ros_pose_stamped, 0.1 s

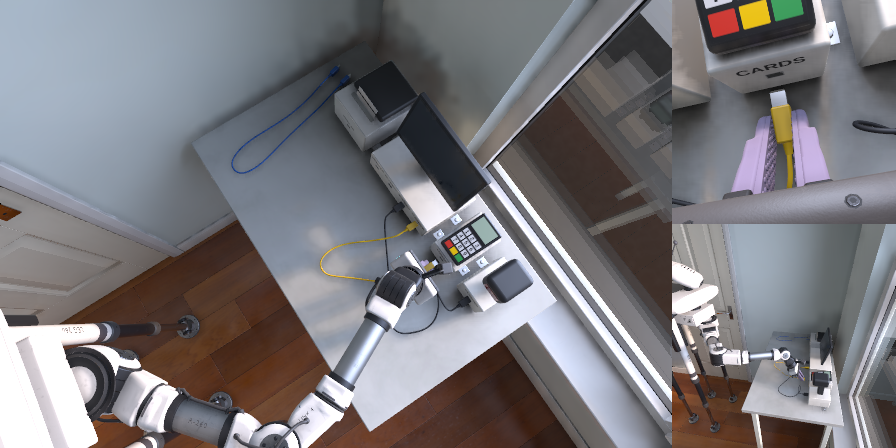R 937 -95 50, 53 6 -85, 10 -100 -1, 14. Base. Camera 685 -113 1182, 9 19 -98, 89 -46 0
pose: {position: {x: 0.9369, y: -0.0948, z: 0.0496}, orientation: {x: -0.960, y: -0.046, z: -0.277, w: 0.018}}
gripper: {position: 0.0139}
base: {forward: 0.0000, left: 0.0000, turn_left: 0.000}

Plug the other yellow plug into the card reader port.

pose: {position: {x: 0.9373, y: -0.0948, z: 0.0494}, orientation: {x: -0.960, y: -0.046, z: -0.276, w: 0.018}}
gripper: {position: 0.0077}
base: {forward: -0.0001, left: 0.0000, turn_left: 0.000}
